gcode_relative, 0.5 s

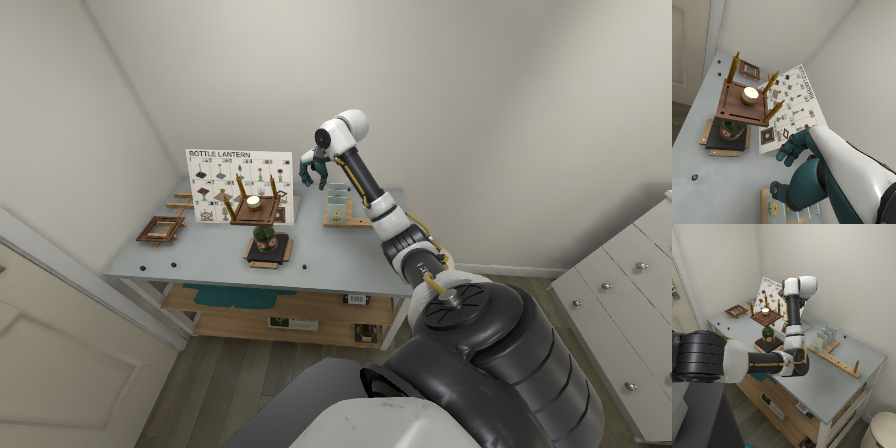R 544 -401 1024, -1 1 -100, 96 27 -1, 28, tips 15 25 125, 24 68 125, 6 69 125, -10 40 66, -21 39 60. Base. Head -41 46. Camera 63 -58 1476, 51 -45 -73, -66 -75 1

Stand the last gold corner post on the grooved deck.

G91 G1 X-43.2 Y-100.8 Z-51.1 A-0.4 B-0.2 C-20.3 S28.0
